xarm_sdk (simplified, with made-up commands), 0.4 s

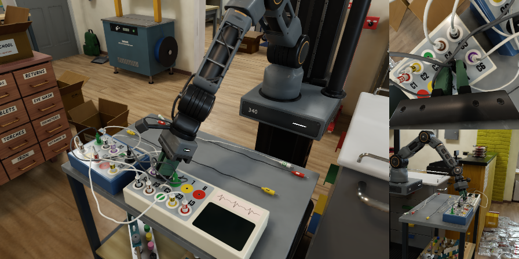R 630 -81 932, 41 -22 -88, -47 -88 1, 11. Base. Camera 1004 283 1372, -69 -50 -53, -59 81 1
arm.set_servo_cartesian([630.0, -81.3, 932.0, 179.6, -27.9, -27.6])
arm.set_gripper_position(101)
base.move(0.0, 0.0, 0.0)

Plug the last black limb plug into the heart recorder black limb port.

arm.set_servo_cartesian([619.6, -80.6, 933.3, 179.6, -28.0, -27.6])
arm.set_gripper_position(66)
